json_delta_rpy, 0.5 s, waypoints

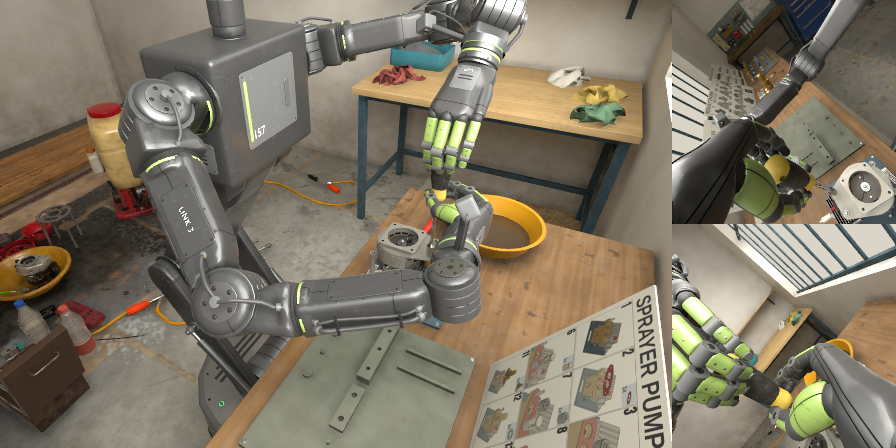R 461 -35 1090, -76 64 -4, 65 76 -5, 20, tips 15 27 124, 24 62 126, 7 63 125, -10 43 56, -22 42 51. L 452 -30 1154, 0 -1 -100, 8 100 -1, 46, tips 15 -16 124, 21 -77 126, 4 -78 125, -12 -78 122, -28 -80 109. Base. Camera 604 -639 1476, -40 70 -60, 87 48 -2

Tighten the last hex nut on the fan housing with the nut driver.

{"right": {"position": {"x": 0.9, "y": -0.1, "z": -0.9}, "grip": 0.06, "thumb": {"thumb_x": 4.3, "thumb_y": 28.6, "thumb_z": -10.8}, "index": {"index_x": -2.7, "index_y": -17.0, "index_z": -6.8}, "middle": {"middle_x": -0.7, "middle_y": -11.4, "middle_z": -5.0}, "ring": {"ring_x": -0.1, "ring_y": 0.2, "ring_z": 0.0}, "little": {"little_x": 0.4, "little_y": 0.0, "little_z": -0.1}}, "left": {"position": {"x": -0.2, "y": -0.1, "z": 0.1}, "thumb": {"thumb_x": 0.5, "thumb_y": -0.1, "thumb_z": -0.2}, "index": {"index_x": 0.0, "index_y": 0.1, "index_z": 0.0}, "middle": {"middle_x": 0.0, "middle_y": 0.1, "middle_z": 0.0}, "ring": {"ring_x": 0.0, "ring_y": 0.5, "ring_z": -0.1}, "little": {"little_x": 0.1, "little_y": -0.2, "little_z": 0.0}}, "base": {"forward": 0.1, "left": 0.0, "turn_left": 0.0}}
